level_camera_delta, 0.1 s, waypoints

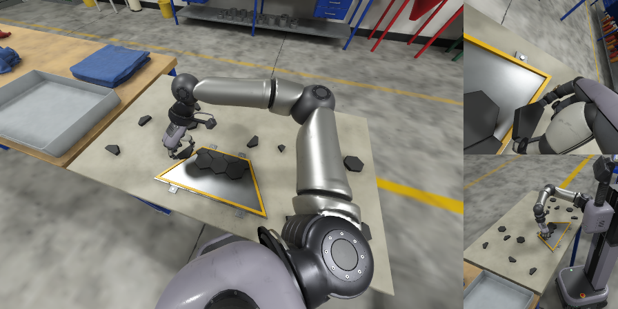R -155 419 275, 11 99 10, -76 15 -63, 34, tips 12 8 105, 12 71 105, 5 38 53, -9 37 47. Base. Head -21 58. Camera 473, 0 85 53, 100 0 0

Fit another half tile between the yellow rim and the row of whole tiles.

R502502489500499499485t501514499i502487499m500500500r500499500 B500500500 E505496
